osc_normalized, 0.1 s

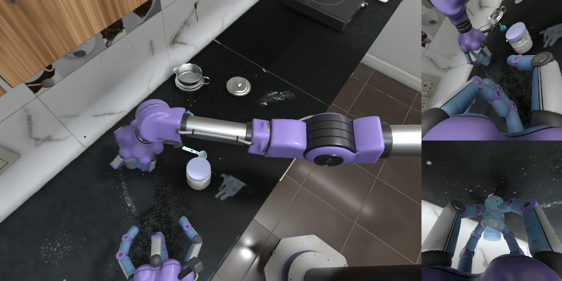R 912 -285 919, 46 0 -89, 49 84 25, 50, tips 0 -32 178, 38 0 178, 0 38 178, -34 0 178. L 751 -59 1022, 29 -87 -39, -95 -32 0, 100, tips 0 60 179, -27 0 110, 0 -60 179, 15 0 139. Camera 636 23 1671, 3 -47 -88, -99 -12 4

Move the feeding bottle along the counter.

[0.000, 0.000, 0.034, 0.000, 0.000, 0.000, 0.63, 0.000, 0.000, 0.000, 0.000, 0.000, 0.000, 0.000, 0.000, 0.000, 0.000, 0.000, 0.000, 0.000, 0.000, 0.000, 0.000, 0.000, 0.000, -0.02, 0.000, 0.000, 0.000, 0.000, 0.000, 0.000, 0.000, 0.000, 0.000, 0.000, 0.000, 0.000]
